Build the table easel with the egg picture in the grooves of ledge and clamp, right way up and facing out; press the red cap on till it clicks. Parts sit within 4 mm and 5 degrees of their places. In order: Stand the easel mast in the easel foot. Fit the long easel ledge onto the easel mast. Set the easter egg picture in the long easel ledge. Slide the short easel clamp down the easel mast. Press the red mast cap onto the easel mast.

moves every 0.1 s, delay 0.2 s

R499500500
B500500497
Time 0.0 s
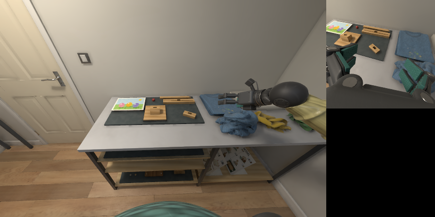C537 R587582373474560576596523515112e683598255

B500500488
R500499499 B500500477
R501499498 B500500466
B500500456
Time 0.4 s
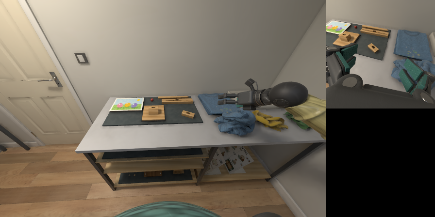C537 R587582373474560576596523515112e682598258

R500499499 B500500446
R500499499 B500500438
B500500431
R500500499 B500500426
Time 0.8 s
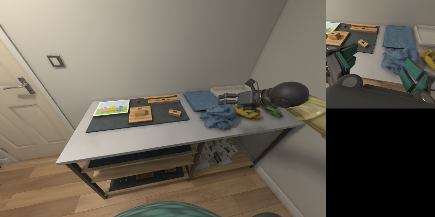C537 R588582373474560576596523515112e683598255

B500500423
R500499499 B500500422
B500500423
B500500425
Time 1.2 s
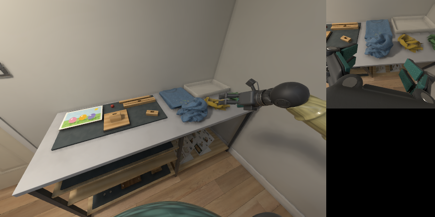C537 R588582373474560576596523515112e683598255

B500500430
B500500435
R498500500 B500500442
B500500451
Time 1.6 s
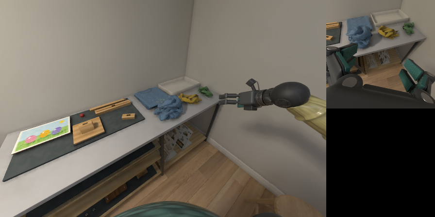C537 R588582373474560576596523515112e682599259

R498500501 B500500461
B500500472
B500500483
R497499501 B502500493
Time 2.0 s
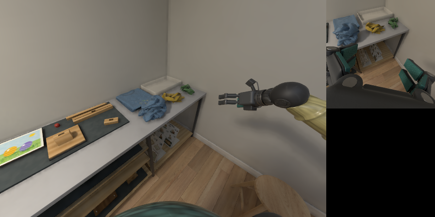C537 R588582373473560576596523515112e683598255

B511500500
B525500501
B539500501
B549500501
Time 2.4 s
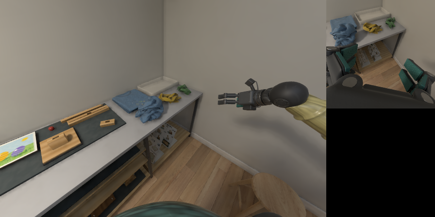C537 R587582373474560576596523515112e683598254

B554500501
R500500500 B555500500
B550500500
B540500501
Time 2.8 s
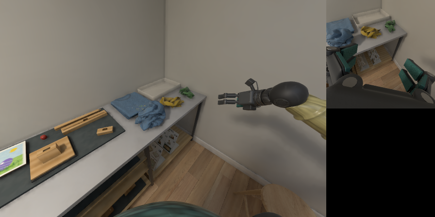C537 R587582373474560576596523515112e683598255

B526500501
B512500501
B503500506
B500500515
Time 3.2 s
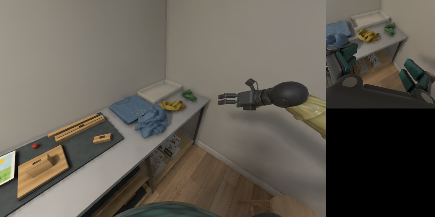C537 R587582373474560575596523515112e683598255

B499500525
R498500502 B499500535
R498499500 B499500544
R498500500 B499500552
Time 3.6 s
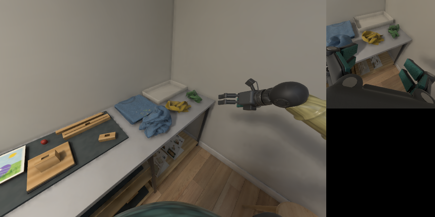C537 R587582373474560576596523515112e683598255

R498500501 B500500560
B500500566
B500500571
R498499499 B500500576
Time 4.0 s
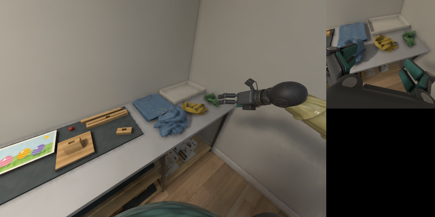C537 R587582374474560576596523515112e683597256

B500500579
B500500580
B500500580
B500500578
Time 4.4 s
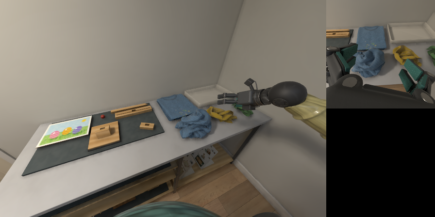C537 R587582374474560576596523515112e683597256

B500500576
B500500572
B500500567
B500500561
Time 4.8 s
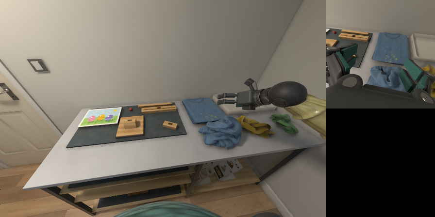C537 R587582374474560576596523515112e683597256

R500500499 B500500553
B500500545
B500500536
R500499499 B500500527
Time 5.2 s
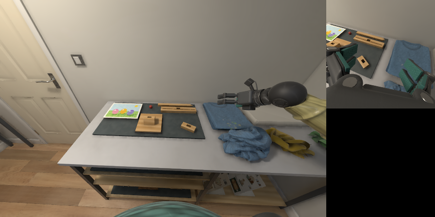C537 R587582374474560576596523515112e683597256

R501499499 B500500517
R501499499
hold
hold
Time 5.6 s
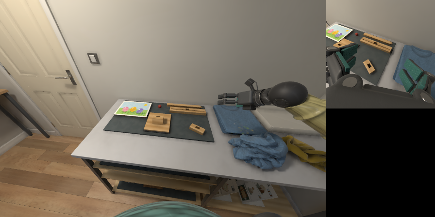C537 R587582373474560576596523515112e683598256

hold
R496505508499497498460
R493510516499493497460
R488517527498489495460
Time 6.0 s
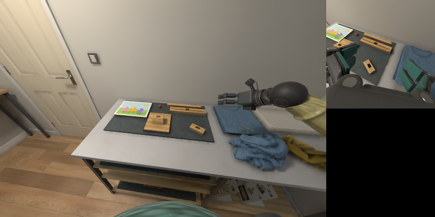C537 R587583375473561575596522516108e683597257

R485522535497485493460
R483524539497483493480
R483525540498483493500
R483524539498483493500
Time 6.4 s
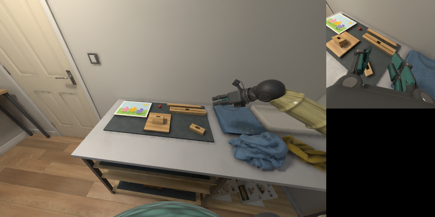C537 R580593391463567564591514538048e682586268

R482525539498482494500
R482525540499482495500
R483525540500482495500
R483524539500482496500
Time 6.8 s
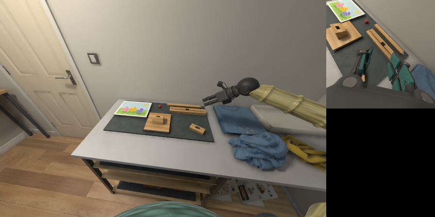C537 R572604409453572551579507561048e677573285

R483524539500482496500
R483524540501482497500e476487546
R483524540501482497500e474492546
R484524539501481498500e472497546
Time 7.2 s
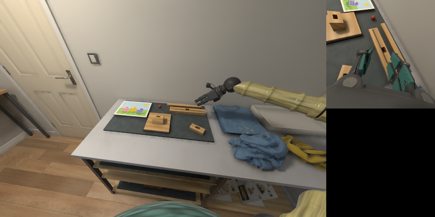C537 R566614424446575539562504578048e668564304

R483523539501481498500e469502547
R483524540502482499500
R483524539502482500500
R484523536502483500500
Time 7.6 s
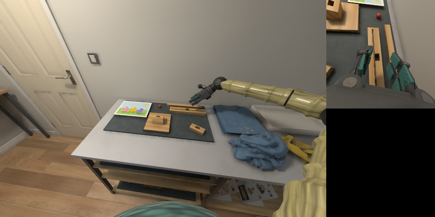C537 R559624441439576523537502593048e655565325

R486520532502486500500
R490513523502490500500
R493507513501494500500
R497502505501497500500
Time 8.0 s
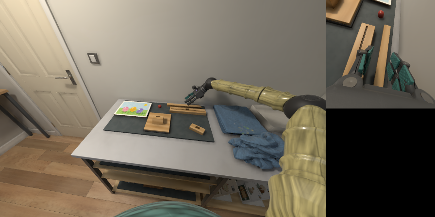C537 R553634455435575509515500599048e640570340

R499500501
hold
hold
hold
hold
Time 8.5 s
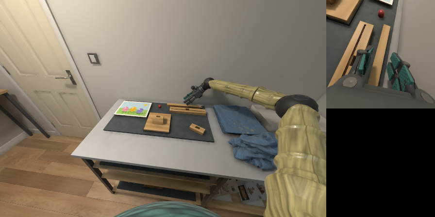C537 R552634456435575509513500599048e639571342

hold
hold
R500499500
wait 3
R498507499
R498515499
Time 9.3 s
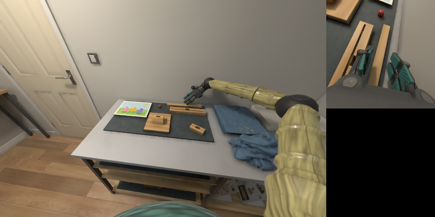C537 R552634456435575509513500599048e639571342

R498520499500499500500
R499519500
R499514500
R499508500501500500500
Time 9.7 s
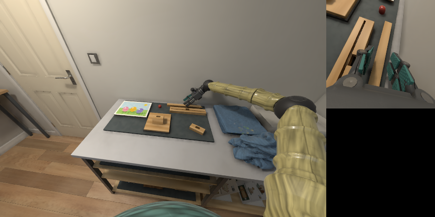C537 R552641456435575508512500599048e638575343

R499503500
hold
hold
R500499499500500500460
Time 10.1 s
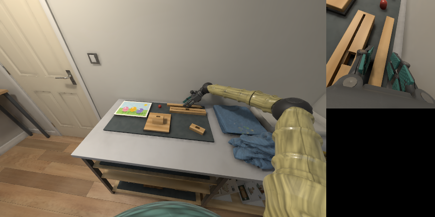C537 R552644456435575509512499599048e638576344

R500499499500500500460
R499499500500500500460
R499500500500500500471
hold
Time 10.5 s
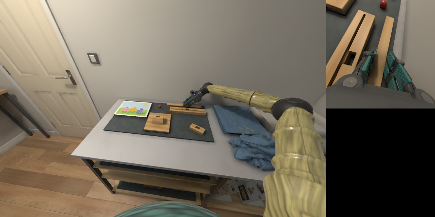C537 R552644456435575509512499599029e638576344

hold
R499496500
R499488500
R499479499
R500473499
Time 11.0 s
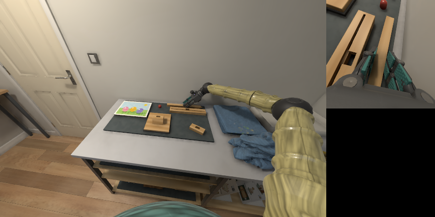C537 R552643456435575509512499599029e638575343

R500475499
R499482500
R499490500
hold
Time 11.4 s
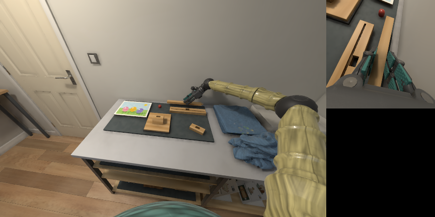C537 R552633456435575509512499599029e639571342

hold
hold
R495493495504498498500
R489487491507495496500
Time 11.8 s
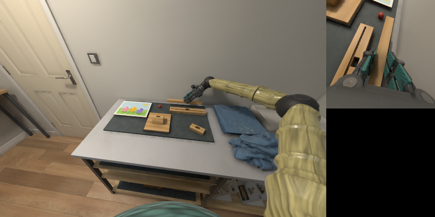C537 R552632456435575509512499599029e639571342

R484480487511493494500
R481477484513492492500
R480475483514491491500
R480474483514490491500
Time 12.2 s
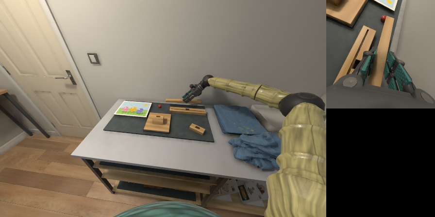C537 R546624451440579515502483599029e641565339

R479473483513490491500
R479473483512490490500
R480473483512490489500
R480473483512490489500
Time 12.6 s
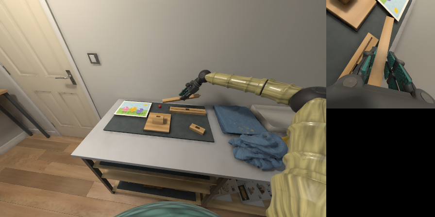C537 R538615445448582523486466593029e642557337

R479474483512490489500
R479475483511490489500
R480475483511489489500
R480475483510489488500
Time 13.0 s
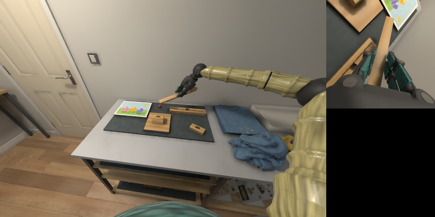C537 R529603437458585531466454582029e640547336

R479477483510490488500
R479479484509490487500
R480481483509489487500
R480481483509489487500
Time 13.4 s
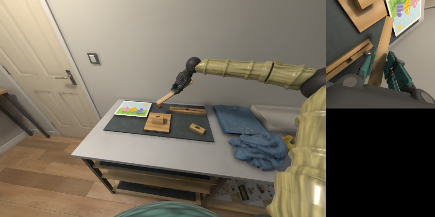C537 R520592429470587540443450565029e635538336

R480484483508490486500
R479486483507490486500
R479489483507489486500
R479491483507489485500
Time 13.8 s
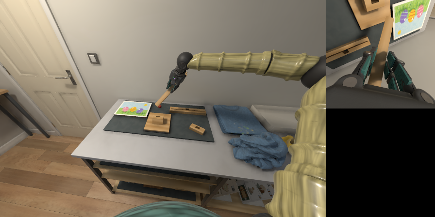C537 R511586422481586547424457548029e628528337

R480494484506490485500
R479497483506490485500
R480501483505490485500
R480504482504490485500
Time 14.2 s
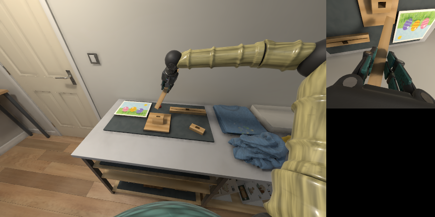C537 R502583415492584553409472531029e618518338

R480507483504491484500
R481510484504492485500
R485509488503493489500
R491506492501495493500
